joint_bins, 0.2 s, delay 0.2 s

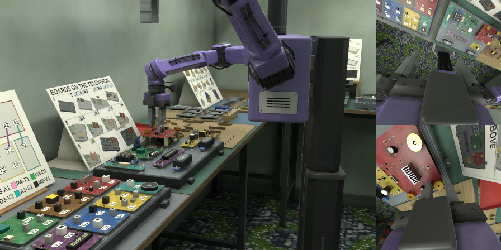R joints 86 60 85 109 -65 -99 17, 476 -251 893, 0 0 -100, 89 -45 0, 33. L joints 153 41 66 93 10 -139 102, 406 195 1288, 0 0 -100, 0 -100 0, 94. Torso joints 749. Base. Camera 132 1513 1275, 12 -97 -21, -99 -13 1

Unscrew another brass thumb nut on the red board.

137 125 118 127 130 132 218 90 128 129 128 127 128 127 127 255 127 128 128 128
